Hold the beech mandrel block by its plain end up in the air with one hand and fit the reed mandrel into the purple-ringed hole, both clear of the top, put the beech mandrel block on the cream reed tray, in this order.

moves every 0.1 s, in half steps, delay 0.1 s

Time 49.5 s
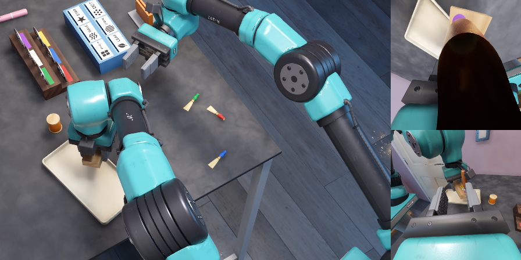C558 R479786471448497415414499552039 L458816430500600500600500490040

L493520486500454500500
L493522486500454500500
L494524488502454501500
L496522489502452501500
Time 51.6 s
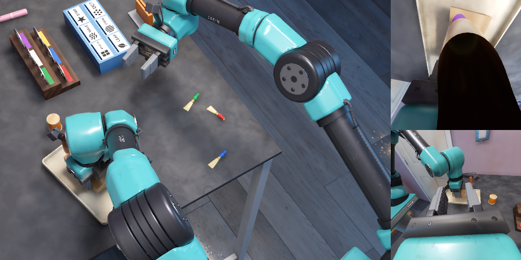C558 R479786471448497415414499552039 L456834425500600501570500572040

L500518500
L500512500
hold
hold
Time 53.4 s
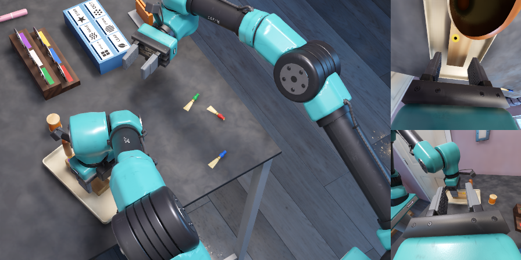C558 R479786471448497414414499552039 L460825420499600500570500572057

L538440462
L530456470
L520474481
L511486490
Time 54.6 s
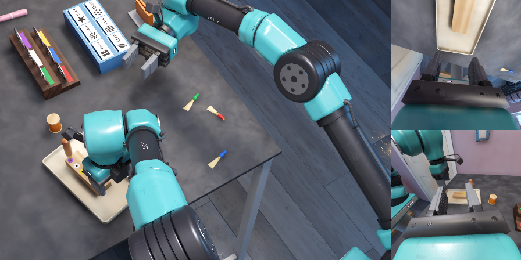C558 R479786471448497415414499552039 L468813412500600500570500572057

hold
hold
hold
hold
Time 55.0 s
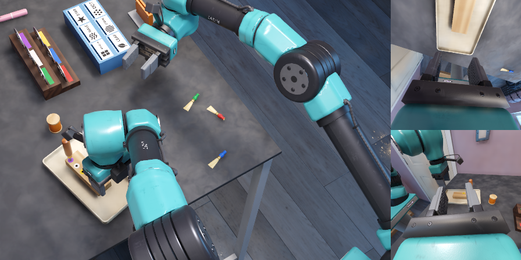C558 R479786471448497415414499552039 L468813412500600500570500572057

done
